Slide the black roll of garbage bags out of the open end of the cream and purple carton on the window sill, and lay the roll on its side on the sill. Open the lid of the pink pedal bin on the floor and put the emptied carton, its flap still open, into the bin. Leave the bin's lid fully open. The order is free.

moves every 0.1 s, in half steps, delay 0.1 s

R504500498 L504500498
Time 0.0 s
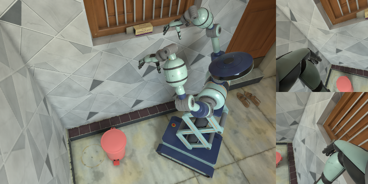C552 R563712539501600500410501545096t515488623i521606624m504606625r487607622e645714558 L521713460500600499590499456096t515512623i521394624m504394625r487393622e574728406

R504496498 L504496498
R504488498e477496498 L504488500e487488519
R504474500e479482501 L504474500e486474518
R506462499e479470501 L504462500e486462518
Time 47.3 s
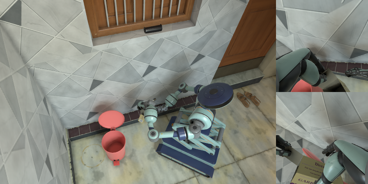C552 R529958533437487424423505563096t515489623i521604625m504606625r487606622e635924594 L513929524499600500586500449000t515461624i520449625m504448624r487450621e540885430

R531504532 L453488425502492504500
R526504527 L448492419502486504500
R519502522 L442494417502482504500
R513500514 L441496415503482505500
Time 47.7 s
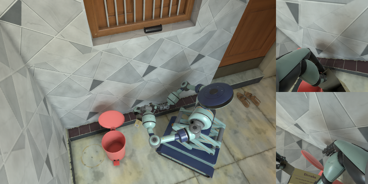C552 R535960540437487424423505563096t515488623i521605624m504606625r487607622e640923599 L501927508497600501590503456000t515461624i520449626m504448624r487450621e541883416

R507498505 L441496413501482506500
L439498414501480506500e513498463
L433500421503480507500e511500472
L430500427503482507500e507504483
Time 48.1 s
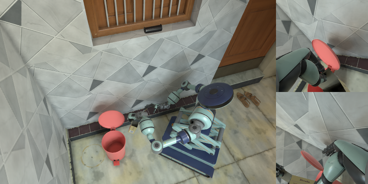C552 R536960542437487424423505563096t515488623i521605624m504606625r487607622e642922600 L487927489493600501595507470000t515461624i520449626m504448624r487450621e545883404

L422506435501484506500e500504500
L415508443500486504500
L411508448502486504500
L412510451503486505500
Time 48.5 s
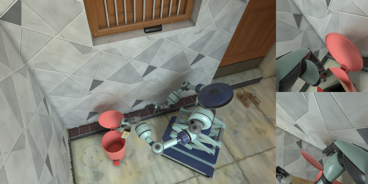C552 R536960542437487424423505563096t515488623i521605624m504606625r487607622e642922600 L468929475489599501598511481000t515461624i520449626m504448624r487450621e547883400

L418518455501488506500
L427528459501490506500
L448546470502492504500
L470566479502494504500
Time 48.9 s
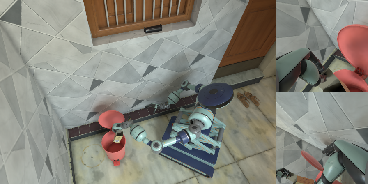C552 R536960542437487424423505563096t515488623i521605624m504606625r487607622e642922600 L451934466486599501598514490000t515461624i520449626m504448624r487450621e545885405

L490588489e496538533
L502600495e499542534
L508604498e500548538
L511604499500500500500
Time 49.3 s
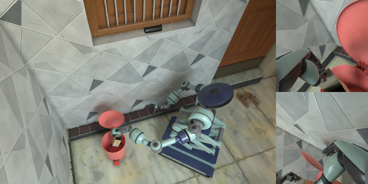C552 R536960542437487424423504563096t515488623i521605624m504606625r487607622e642922600 L448954463485599501598515492000t515461624i520449626m504448624r487450621e545892409

L509604496t500492497
L510604497
L512602497
L513598496
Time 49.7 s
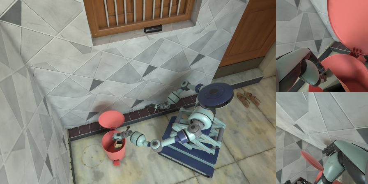C552 R536960542437487424423505563096t515488623i521605624m504606625r487607622e642922600 L450978463485599501599515492000t515462624i520449625m504448624r487450621e546903415

L514586498
L517570498500500500500
L517554498
L519544498
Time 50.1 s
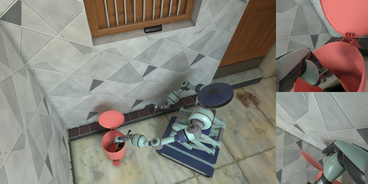C552 R536960542437487424423505563096t515488623i521605624m504606625r487607622e642922600 L452996462485599501599515492000t515462623i520449625m504448624r487450621e549913424

L519536498
L519528498500500500500
L517518498
L515510499
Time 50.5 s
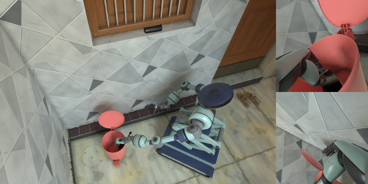C552 R536960542437487424423505563096t515488623i521605624m504606625r487607622e642922600 L454999462485599502599515492000t515462623i520449626m504448624r487450621e551917431

hold
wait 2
L513492498
Lt500494498i500506498r500501500
Lt500498499i500502499
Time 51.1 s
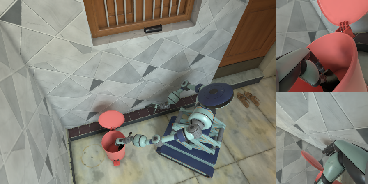C552 R536960542437487424423505563096t515488623i521605624m504606625r487607622e642922600 L454999462485599501599515491000t515462623i520449626m504448624r487450621e552918433

Lt500501500i499500500m500499500r500500499
Li500499500r500499500
Li500499500m500499500
Lt500501500i500499500m500498500r500498500
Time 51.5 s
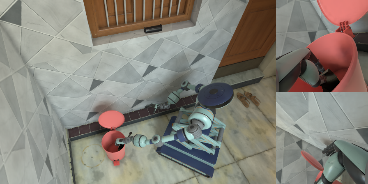C552 R536960542437487424423505563096t515488623i521605624m504606625r487607622e642922600 L454999462485599501599515492001t515463624i520447626m504447624r487449621e552918433

Lt500503500i500497500m500497500r500497500
Lt500508500i500490500m500492501r500492500
L513492498i500491499r500491500
Lm500495501r500492500
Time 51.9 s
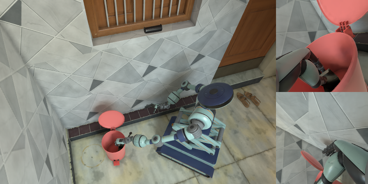C552 R536960542437487424423505563096t515488623i521605624m504606625r487607622e642922600 L454999462485599501599515492009t514467624i520443626m504443624r487445622e552918433

Li501498500m500497501
L506488499502500499500t501504500i501496500m500495500r500495500
L500480500t500507501i500493500m500492500r500492500
L496470502t500510501i500490500m500490500r500490500
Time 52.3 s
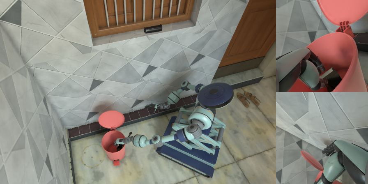C552 R536960542437487424423505563096t515488623i521605624m504606625r487607622e642922600 L453999462486599502599514492021t515472624i521436625m504437625r487436622e551918434

L494464501499500498500t500511500i500490500m500489500r500489500
L494450501500500500500i500492500m500492500
L496440502499500503500t500499500i500501500m501500500r501500500
L502434495t500499500i500499500m500499500r501500500
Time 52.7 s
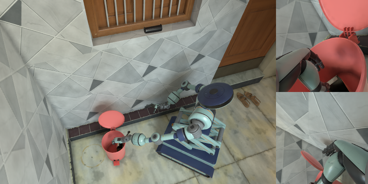C552 R536960542437487424423505563096t515488623i521605624m504606625r487607622e642922600 L449999463486599502599514492045t515484624i521424625m504424625r487423622e549915435

L509432500501500502500t500503500i500496500m500496500r500496500
L513428498t500508500i500491500m500492500r500492500
L517412498t500509500i500491500m500492500r500491500
L523396498500500500500e493456448
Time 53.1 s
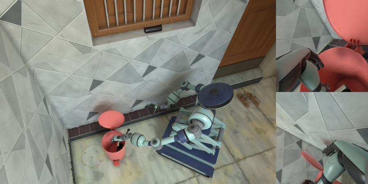C552 R536960542437487424423505563096t515488623i521605624m504606625r487607622e642922600 L449985462485599501598515492051t515486624i521420625m504420625r488420622e548909420

L530392497m500497500e493454452
L532392498t501500500i500500501m500499500e498458459
L537394498t500503500i500497500m500496500r500497500e502460462
L539400497t500506500i500494500m500493500r500493500e504464467
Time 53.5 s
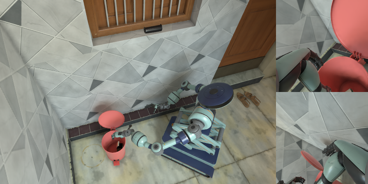C552 R536960542437487424423505563096t515488623i521605624m504606625r487607622e642922600 L454963462484599501598516492062t515492624i521414625m504415625r488414622e548898405

L534418497t500509500i500491500m500491500r500491500e500472482
L523440498t500508500i500493500m500493500r500493500
L513470500
L506490499
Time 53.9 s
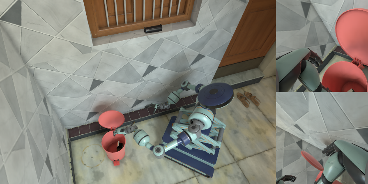C552 R536960542437487424423504563096t515488623i521605624m504606625r487607622e642922600 L461945461484599501598516492080t515501624i521406626m504406625r488405622e550891396

hold
hold
hold
hold
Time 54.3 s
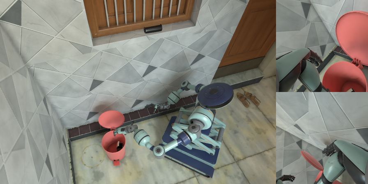C552 R536960542437487424423505563096t515488623i521605624m504606625r487607622e642922600 L461944461485599501598515492083t515503624i521405626m504404625r488404622e550890396

hold
hold
hold
hold
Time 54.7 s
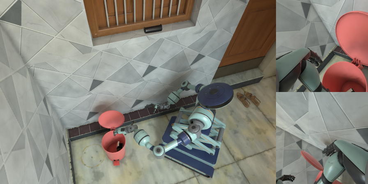C552 R536960542437487424423505563096t515488623i521605624m504606625r487607622e642922600 L461944461485599501598515492083t515503624i521405626m504404625r488404622e550890396

hold
hold
hold
hold
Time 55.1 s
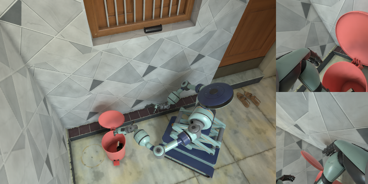C552 R536960542437487424423505563096t515488623i521605624m504606625r487607622e642922600 L461944461485599501598515492083t515503624i521405626m504404625r488404622e550890396

done
